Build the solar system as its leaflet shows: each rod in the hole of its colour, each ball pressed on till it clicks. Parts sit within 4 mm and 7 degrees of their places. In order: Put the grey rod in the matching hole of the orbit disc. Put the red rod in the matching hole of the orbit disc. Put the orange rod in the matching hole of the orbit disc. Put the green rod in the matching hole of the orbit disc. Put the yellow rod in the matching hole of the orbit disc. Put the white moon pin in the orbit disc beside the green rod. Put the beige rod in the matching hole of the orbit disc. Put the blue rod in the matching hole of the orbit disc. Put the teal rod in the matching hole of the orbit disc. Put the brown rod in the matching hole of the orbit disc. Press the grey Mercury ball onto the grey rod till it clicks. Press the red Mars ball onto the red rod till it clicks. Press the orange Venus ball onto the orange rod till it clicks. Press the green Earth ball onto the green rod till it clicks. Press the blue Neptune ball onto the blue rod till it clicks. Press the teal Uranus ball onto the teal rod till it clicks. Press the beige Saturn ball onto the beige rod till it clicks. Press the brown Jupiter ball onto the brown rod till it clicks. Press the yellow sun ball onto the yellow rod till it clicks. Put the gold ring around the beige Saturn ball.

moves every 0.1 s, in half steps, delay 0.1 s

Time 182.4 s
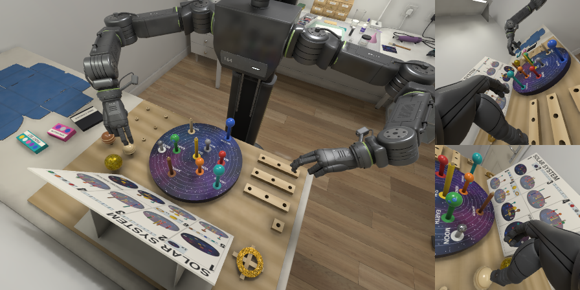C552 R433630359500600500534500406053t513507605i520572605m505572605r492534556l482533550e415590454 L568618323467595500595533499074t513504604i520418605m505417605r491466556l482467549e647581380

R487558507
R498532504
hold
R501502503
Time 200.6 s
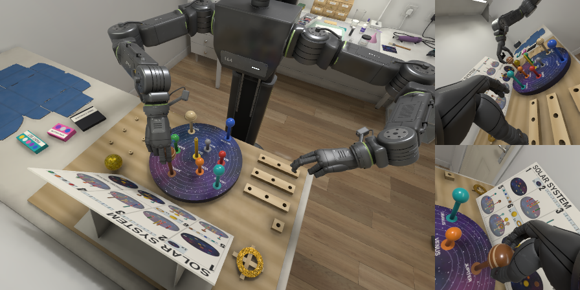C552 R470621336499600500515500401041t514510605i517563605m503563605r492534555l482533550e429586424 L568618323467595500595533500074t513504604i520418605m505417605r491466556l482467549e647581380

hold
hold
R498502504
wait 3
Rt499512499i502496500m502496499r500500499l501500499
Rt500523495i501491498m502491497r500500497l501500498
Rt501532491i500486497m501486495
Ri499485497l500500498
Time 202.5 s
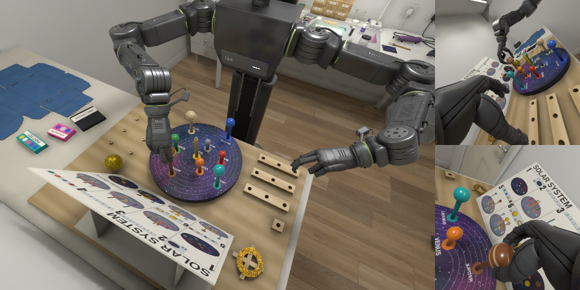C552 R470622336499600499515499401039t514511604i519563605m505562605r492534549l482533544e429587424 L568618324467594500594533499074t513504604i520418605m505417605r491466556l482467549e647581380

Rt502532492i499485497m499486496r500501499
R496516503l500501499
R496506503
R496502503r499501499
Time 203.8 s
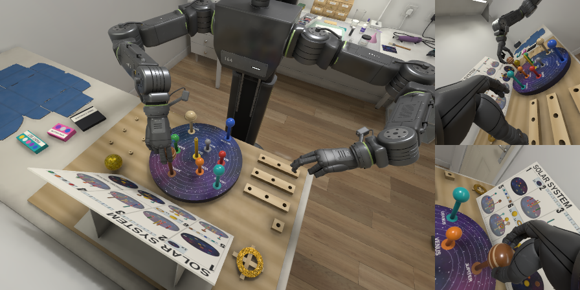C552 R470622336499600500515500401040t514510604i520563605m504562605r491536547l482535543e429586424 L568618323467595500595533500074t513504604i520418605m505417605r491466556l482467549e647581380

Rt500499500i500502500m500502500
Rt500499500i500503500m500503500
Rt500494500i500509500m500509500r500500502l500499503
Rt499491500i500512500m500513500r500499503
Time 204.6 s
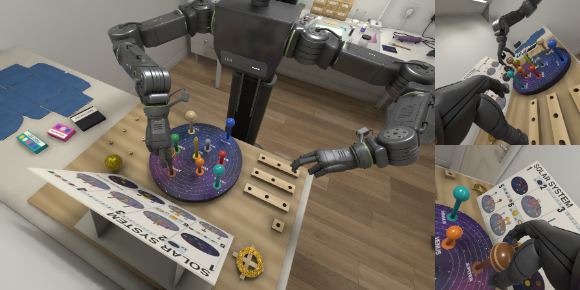C552 R470622336499600500515500401065t513500605i520577605m505577605r491534552l482533547e429587424 L568618323467595500595533500074t513504604i520418605m505417605r491466556l482467549e647581380

Rl500500501
Rr500500502
R498486504l501500501
R498466504
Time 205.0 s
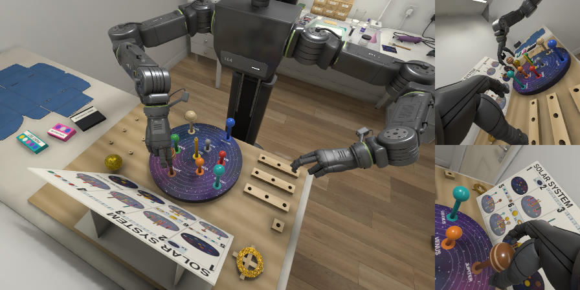C552 R470622336499600500515500401064t513501605i520577605m505577605r491534554l482533549e429587424 L568618323467595500595533500074t513504604i520418605m505417605r491466556l482467549e647581380

R498440504l500500501
R498418504l500500501
R477428506500506500500
R442464512500516500500e484480521
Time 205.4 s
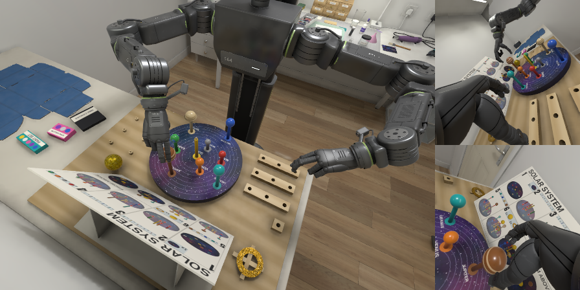C552 R470614336499600500515500401064t513501605i520577605m505577605r491534555l482533550e429583424 L568618323467595500595533499074t513504604i520418605m505417605r491466556l482467549e647581380

R409508518500526500500e473500538
R394540521501530498500e470514545
R392556520501532498500
R392562520500530500500
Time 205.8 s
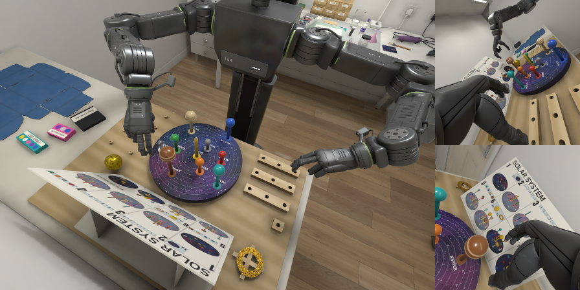C552 R457612338500600500502500400064t513501605i520577605m505577605r491534555l482533550e425581429 L568618323467595500595533500074t513504604i520418605m505417605r491466556l482467549e647581380

R395562519500530500500
R394562521500530500500
R394562521500530500500
R395562519499530502500
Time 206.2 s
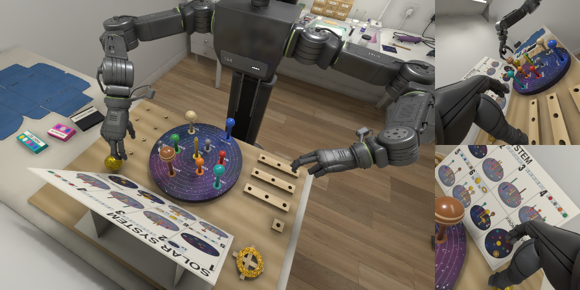C552 R439623341501600501484501401064t513501605i520577605m505577605r491534555l482533550e421586437 L568618323467595500595533500074t513504604i520418605m505417605r491466556l482467549e647581380

R410562516499526502500
R437558512499518502500e497518510
R467546507500510500500e500512504
hold
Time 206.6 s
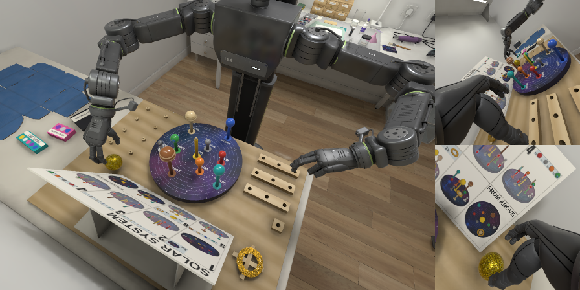C552 R423634344501600500469501405064t513501605i520577605m505577605r491534555l482533550e419591441 L568618323467595500595533500074t513504604i520418605m505417605r491466556l482467549e647581380

hold
hold
hold
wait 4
R501520503
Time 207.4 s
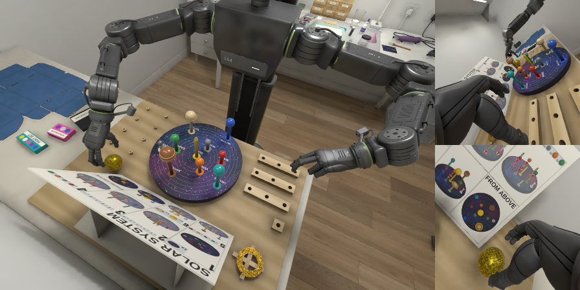C552 R421637344501600500467501406064t513501605i520577605m505577605r491534555l482533550e419591441 L568618323467595500595533500074t513504604i520418605m505417605r491466556l482467549e647581380

R501540503
R501550503
R501546503
R501528503
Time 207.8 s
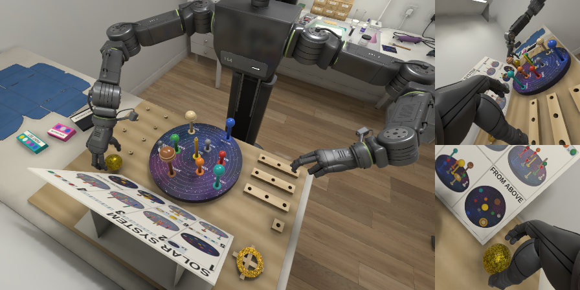C552 R421644344501600501467501406064t513501605i520577605m505577605r491534555l482533550e420594441 L568618323467595500595533500074t513504604i520418605m505417605r491466556l482467549e647581380

R501514503
hold
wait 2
Rt501509500i498493500m498494500
hold
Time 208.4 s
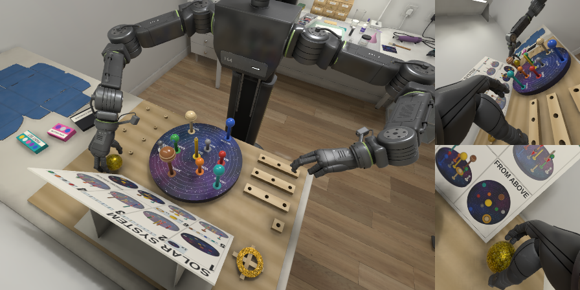C552 R421646344501600501467501406064t513501605i520577605m505577605r491534555l482533550e420595441 L568618323467595500595533500074t513504604i520418605m505417605r491466556l482467549e647581380

Ri498494500m498494500
Ri499496500m499496500
Rt501503500i500496500m500497500
Rt501504500i500494500m500497500
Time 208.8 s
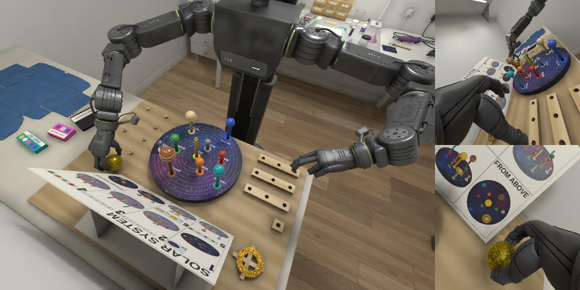C552 R421646344501600501467501406050t514508605i517571605m503571605r491534555l482533550e420595441 L568618323467595500595533499074t513504604i520418605m505417605r491466556l482467549e647581380

Rt501506500i500493500m501496500
Rm501495500
Rt500507500
Rt500508500
hold
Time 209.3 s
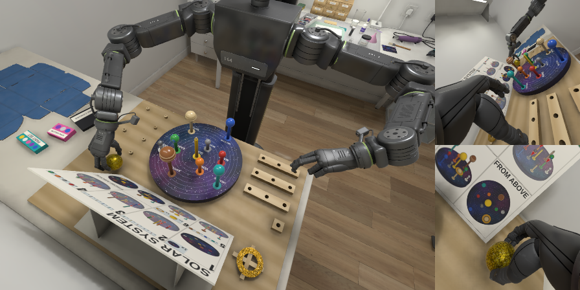C552 R421646344501600500467501406048t514508605i518569606m504568606r491534555l482533550e420595441 L568618323467595500595533499074t513504604i520418605m505417605r491466556l482467549e647581380

hold
R499484502
R499464502
R501436503
R503416504
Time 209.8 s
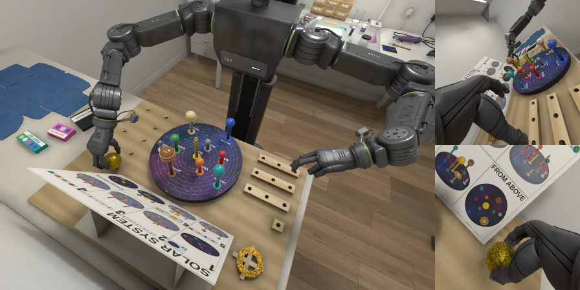C552 R421643344501600500467501406048t514508605i518569606m504568606r491534555l482533550e420595441 L568618323467595500595533500074t513504604i520418605m505417605r491466556l482467549e647581380

R512398504500498500500e496458495
R524390506500496500500e497452494
R553406510500490500500e497456496
R584428517500482500500
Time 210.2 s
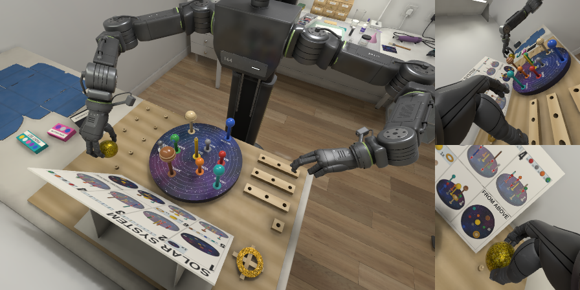C552 R424626344500600500468500405048t514508605i518568606m504568606r491534555l482533550e419588441 L568618323467595500595533499074t513504604i520418605m505417605r491466556l482467549e647581380

R607454520500478500500
R617470523500476500500
R619478522500474500500
R622482521500474500500
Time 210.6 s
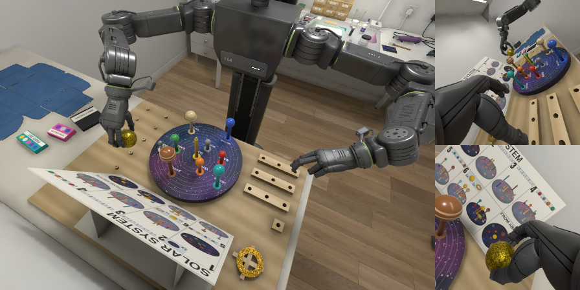C552 R442617347500600500480500402048t514508605i518568606m504568606r491534555l482533550e419584441 L568618323467595500595533499074t513504604i520418605m505417605r491466556l482467549e647581380

R624482522501474498500e513482471
R624482522501474498500e515470467 Le499498497
R624482522501474498500e519466463
R622482521500474500500e524462458
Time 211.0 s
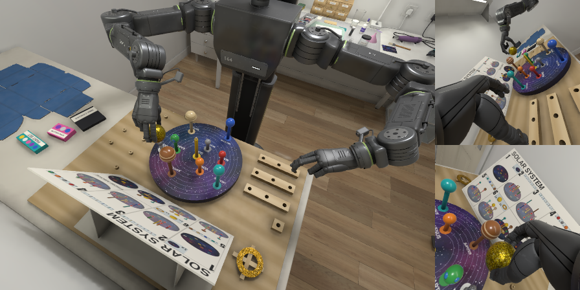C552 R463614351499600500496500400048t514508605i518568606m504568606r491534555l482533550e421581437 L568618323467595500595533499074t513504604i520418605m505417605r491466556l482467549e647581380

R622482521501474498500e528462456
R615484522501476498500
R592498519501482498500
R563510513498486499500
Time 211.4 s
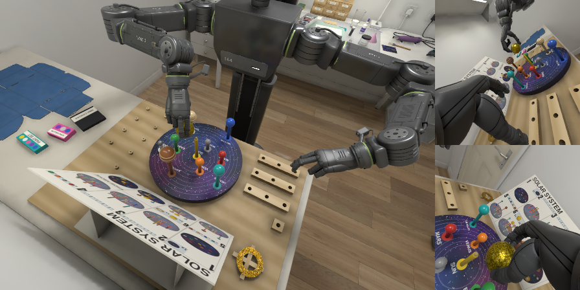C552 R484612354499600500511500401048t514508605i518568606m504568606r491534555l482533550e425575430 L568618323467595500595533499074t513504604i520418605m505417605r491466556l482467549e647581380

R532514508
hold
hold
R500498504501500498500
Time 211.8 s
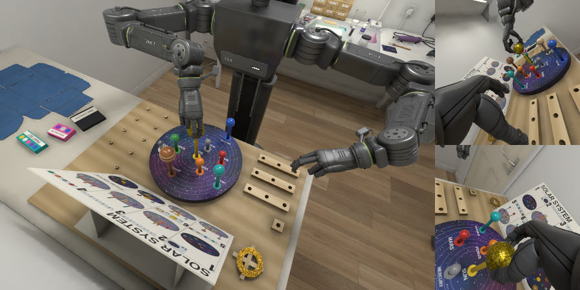C552 R490614355500600499515499401048t514508605i518568606m504568606r491534555l482533550e427575426 L568618323467595500595533499074t513504604i520418605m505417605r491466556l482467549e647581380

hold
hold
R499506502
R497514501
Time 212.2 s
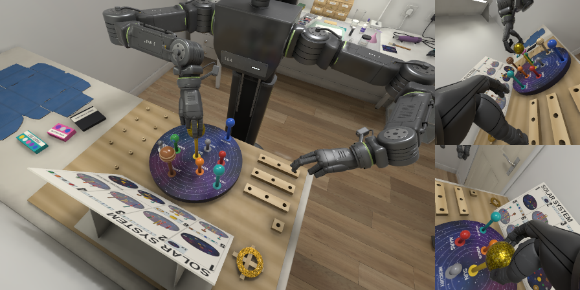C552 R490614355500600500515500401048t514508605i518568606m504568606r491534555l482533550e427575426 L568618323467595500595533500074t513504604i520418605m505417605r491466556l482467549e647581380

R497518501
R499516502
R499512502
R499510502
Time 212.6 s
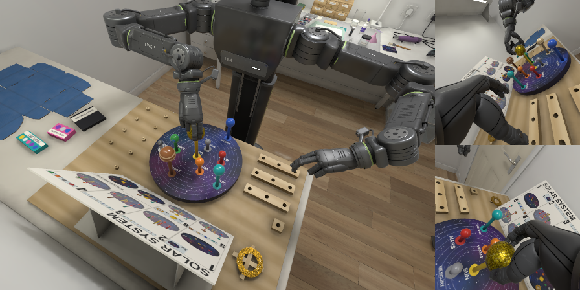C552 R490617355500600500515500401048t514508605i518568606m504568606r491534555l482533550e427577426 L568618323467595500595533500074t513504604i520418605m505417605r491466556l482467549e647581380

R498506504
hold
hold
hold
hold
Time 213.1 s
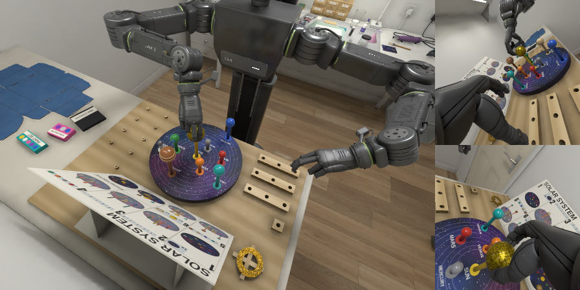C552 R490618355500600500515500401048t514508605i518568606m504568606r491534555l482533550e427578426 L568618323467595500595533500074t513504604i520418605m505417605r491466556l482467549e647581380

hold
R498502504
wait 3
Rt499510499i502496500m501495499r500500499l500500499
Rt500522497i501490499m501489497r500500497l501500498
Rt501531493i500485498m501484496
Rl501500498
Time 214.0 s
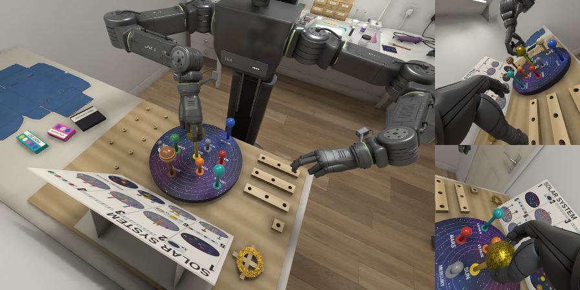C552 R490618355500600500515500401047t514508605i519568606m505568605r491534554l482533549e427578426 L568618323467595500595533500074t513504604i520418605m505417605r491466556l482467549e647581380

R499506502t502532492i499484497m500483495r500500498l501500498
R499512502r500500498
R498518504r500500498l500500498
R498522504
R498524504t502530493m500485496r500500498l500500498
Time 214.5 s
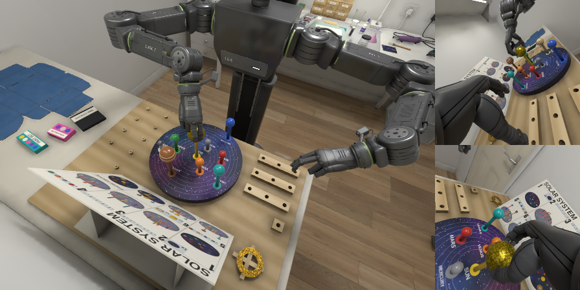C552 R490618355500600499515499401046t514509604i520567605m505567605r492534551l483533546e427578426 L568618323467594500594533499074t513504604i520418605m505417605r491466556l482467549e647581380

Rt501530494i499486498r500501498
Rt501530494i499487498m500486497r500501498l500501498
Rt501529494r500501498
hold
Rr500501499l500501499
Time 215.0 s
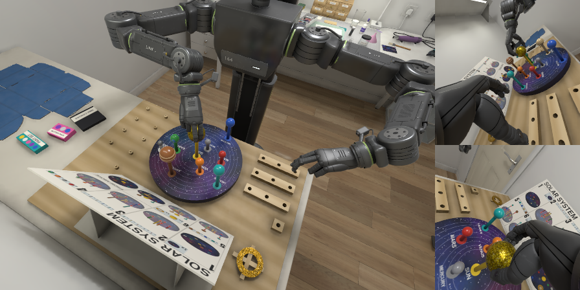C552 R490619355500600499515499401047t514508604i520567605m505567604r492535548l482534543e427579426 L568618323467594500594533499074t513504604i520418605m505417605r491466556l482467549e647581380

R497514501
R496504503t501531494i499487498
R496500503
hold
hold
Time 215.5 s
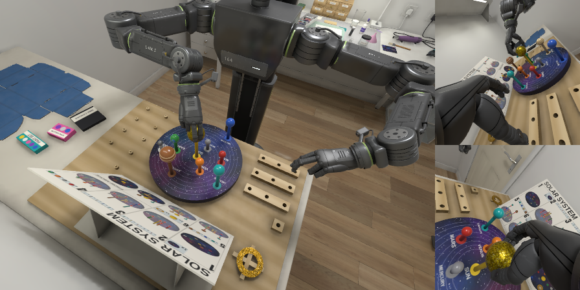C552 R490618355500600500515500401046t513508604i520567605m505567605r492536547l482535543e427579426 L568618323467595500595533500074t513504604i520418605m505417605r491466556l482467549e647581380

Rt502528495
hold
hold
Rt501514499i499494500m500493499 L492490494501492498500
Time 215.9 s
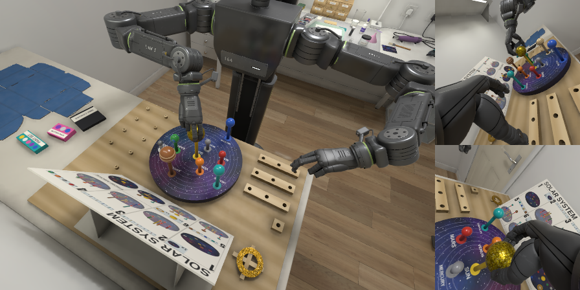C552 R490618355500600500515500401046t513508604i520567605m505567605r492536547l482535543e427578426 L568618323467595500595533499074t513504604i520418605m505417605r491466556l482467549e647581380

R499502502t500501500i500501500m500500501 L485482485504484497500
Rt500499500m500501500 L475490474505472496500
R499498502t500499500i500502500m500502500 L470506466505462494500
R498478504t500499500i500502500m500502500 L467518460505456494500
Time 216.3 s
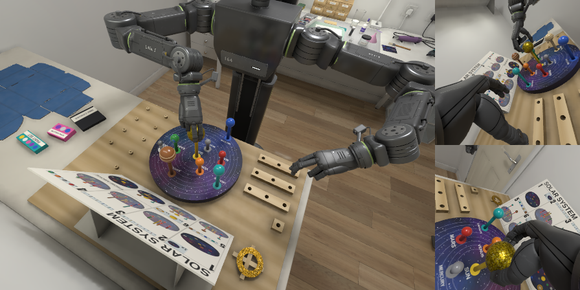C552 R490618355500600500515500401050t513506604i520569605m505568605r492536547l482535543e427578426 L566617320469595499595531511074t513504604i520418605m505417605r491466556l482467549e647581379

R498452504t500498500i500503500m500503500e502468501 L465524459505456494500
R498424504t500495500i500506500m500506500r500500501l500500502e505436503 L465524459505456494500
R494412508497498501500t500497500i500505500m500505500r500498505l500499503e503428511 L464524461505454494500
R464426526496492500500t500499500l501498505e480452543 L464524461505454494500
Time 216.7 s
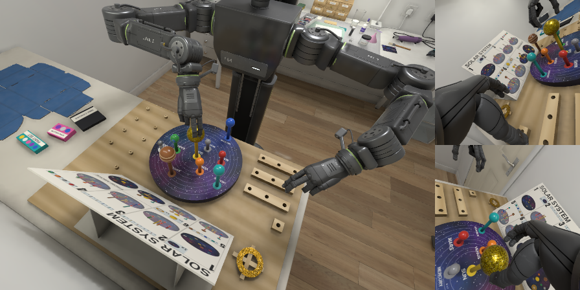C552 R489610355500600500515500401058t513503604i520573605m505573605r492536548l482535544e427574426 L560621312474596496589526537074t513504604i520418605m505417605r491466556l482467549e644581375

R429454549492486498500t500501500r500499503 L462524460505454494500
R400488565489482494500r500500502l500500503 L461524459505456494500
R389512573488480494500r500500502l500500501 L461522459505454494500
R387526574488480494500l500500502 L463524458505454494500
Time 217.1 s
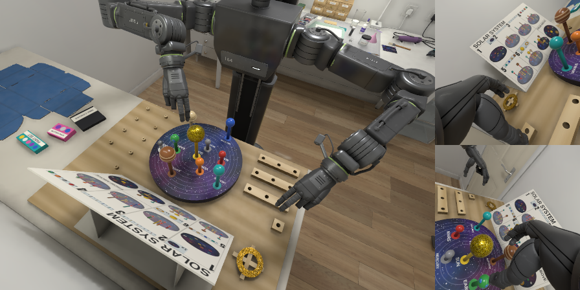C552 R478603362502600494523494403060t513503604i520575605m505575605r492534553l482533548e421569439 L554626304479598494577520560074t513504604i520418605m505417605r491466556l482467549e638581370

R389530573488480494500t500501500r500500502 L466524457505454494500
R389530573487480495500 L466526457505454494500
R389530573487480495500 L464526456505454494500
R388530572487480495500r500500501 L464524456506454492500e432498453
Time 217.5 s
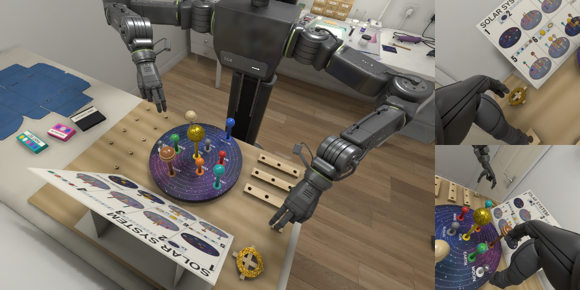C552 R458607374507599487535485407059t513503604i520575605m505575605r492534555l482533550e413577464 L548630296484599494558515580074t513504604i520418605m505417605r491466556l482467549e631582363

R388530572488480494500 L464524456506454492500
R389528573488480494500 L464524456505454494500
R390528571487480495500 L466526457505454494500
R391528570487480495500 L467526456506454492500
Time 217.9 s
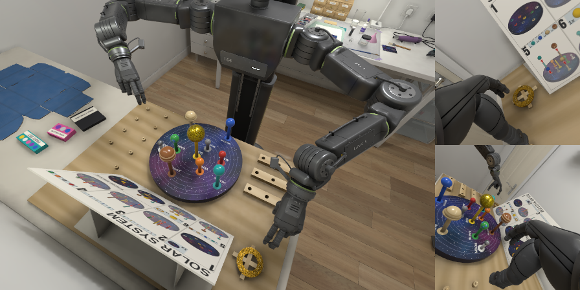C552 R439613387513597480545476414059t513503604i520575605m505575605r492534556l482533550e414581486 L541634289490599495535509593074t513504604i520418605m505417605r491466556l482467549e619582355

R395528567488480496500 L467526456506454492500
R410522559490482497500 L465526455506456492500
R430518547492486498500 L467526456505456491500
R460510529 L467526456505454494500
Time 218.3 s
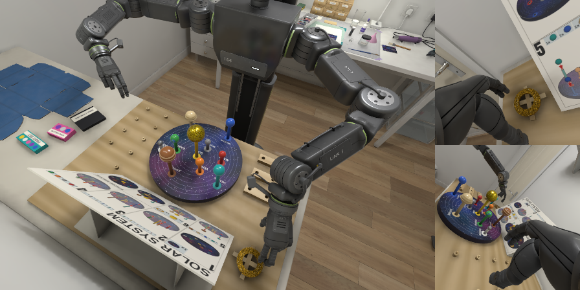C552 R421617398518595474553469421059t513503604i520575605m505575605r492534556l482533550e417582497 L535639280495600498509503600074t513504604i520418605m505417605r491466556l482467549e604584349

R484504514498496499500 L468528458505456494500
R497500505 L474536468503464495500
L482542479503474495500
L492532489
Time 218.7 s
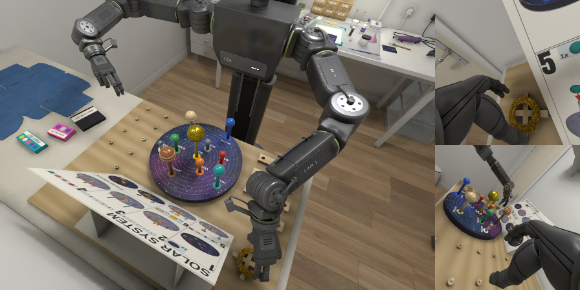C552 R417618400519594474555467423059t513503604i520575605m505575605r492534556l482533550e418581498 L530645273499600500485500599074t513504604i520418605m505417605r491466556l482467549e586587347

hold
hold
hold
hold
hold
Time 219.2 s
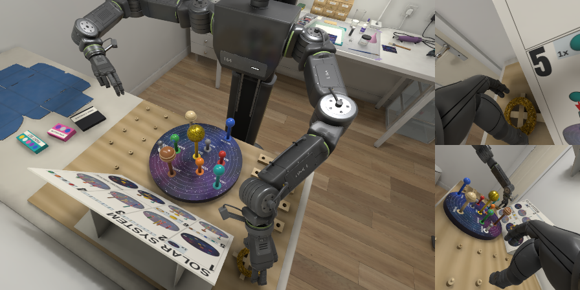C552 R418618400519595474555467423059t513503604i520575605m505575605r492534556l482533550e418581498 L529648272500600501481499598074t513504604i520418605m505417605r491466556l482467549e580589347

R503500499
R505498498 L501498503
hold
R504498500
hold
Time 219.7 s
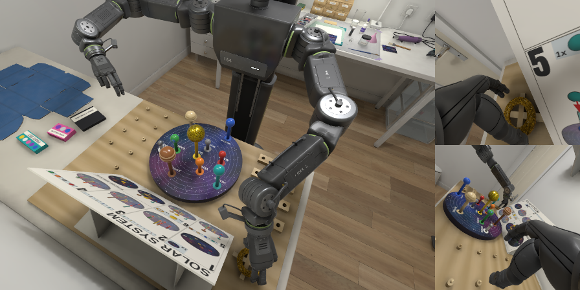C552 R418618400519595474555467423059t513503604i520575605m505575605r492534556l482533550e418582498 L529648272500600501481499598074t513504604i520418605m505417605r491466556l482467549e580589347

hold
L505516503
L506532501
L506540501e487514502
L506534501
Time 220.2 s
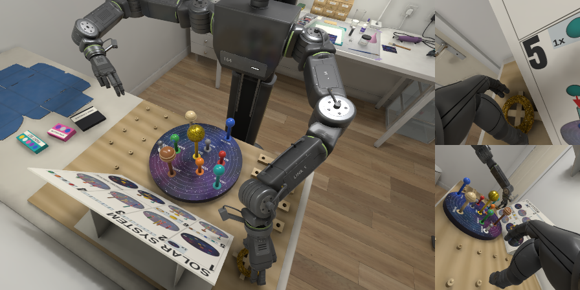C552 R418618400519595474555467423059t513503604i520575605m505575605r492534556l482533550e418582498 L529651273500600501481499598074t513504604i520418605m505417605r491466556l482467549e580590347

L504520502
hold
hold
hold
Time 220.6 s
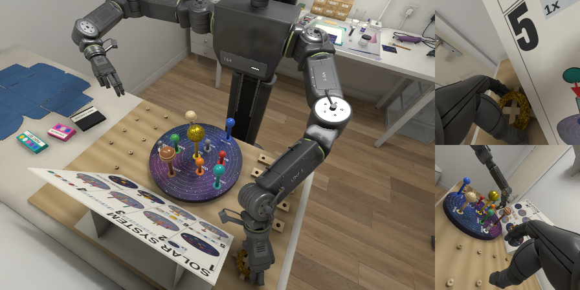C552 R418618400519595474555467423059t513503604i520575605m505575605r492534556l482533550e418582498 L530655273500600501481499598074t513504604i520418605m505417605r491466556l482467549e579592347

Lt501492500i498502500m498506500
Li498503500m498508500
Li498503500
Lt501493500i499503500m499508499
Lt501491500i499504500m500508499
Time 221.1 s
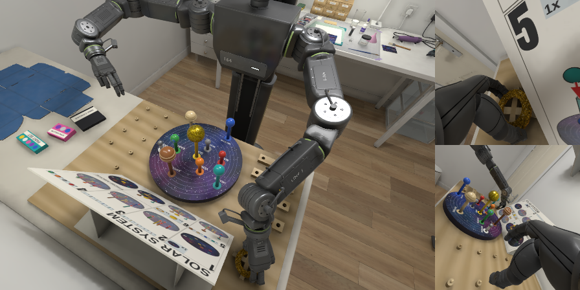C552 R418618400519595474555467423059t513503604i520575605m505575605r492534556l482533550e418582498 L530655272500600501481499598065t514499604i518420605m503422605r491466556l482467549e579592347

Lt501489500i499505500
Lt500487501i500507501m501507500
Li500508501m502507500
Lt499488501
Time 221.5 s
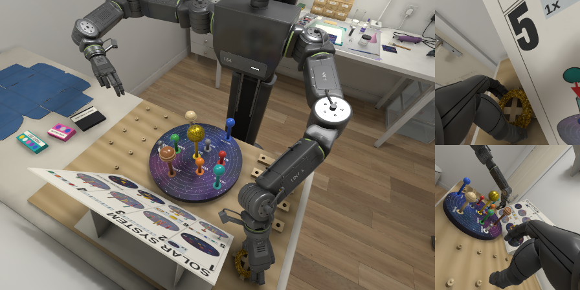C552 R418618400519595474555467423059t513503604i520575605m505575605r492534556l482533550e418582498 L530655272500600501481499598062t515498604i518422605m503424605r491466556l482467549e579592347

hold
hold
L502482501
L502462501
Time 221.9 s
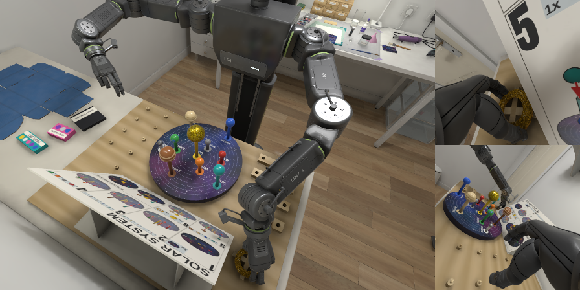C552 R418618400519595474555467423059t513503604i520575605m505575605r492534556l482533550e418582498 L530655272500600501481499598063t514499605i518423606m504424605r491466556l482467549e579592347

L502430501
L503406504
L501386507500502500500
L497380519500506500500
